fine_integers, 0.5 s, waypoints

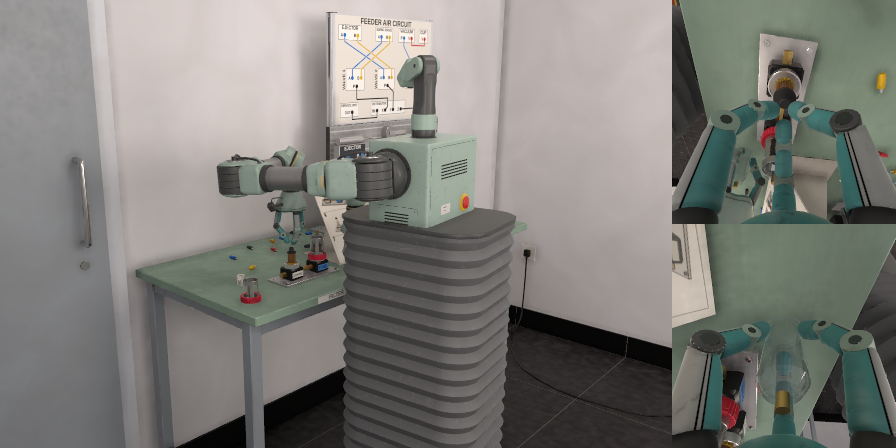R 348 -165 35, -1 0 -100, -87 50 0, 32, tips 0 -24 146, 21 12 146, -21 12 146. L 449 32 133, 0 0 -100, 86 50 0, 11, tips 0 14 146, 12 -7 146, -11 -7 147. Base. Camera -776 1480 632, 57 -79 -23, -81 -59 0
34848,-16539,3547,15660,-27155,2,3174,0,-2370,14635,2071,1157,14585,-2102,1196,14568,44889,3214,13298,15659,27218,45,1113,0,1365,14645,1193,-671,14618,-1145,-689,14653,0,0,0

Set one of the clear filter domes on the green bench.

34848,-16539,2147,15694,-27208,85,1792,0,-1165,14158,734,211,13886,-716,390,13937,44976,3199,13300,15655,27207,13,1184,0,1409,14659,1230,-679,14634,-1171,-717,14668,-27,-19,-2
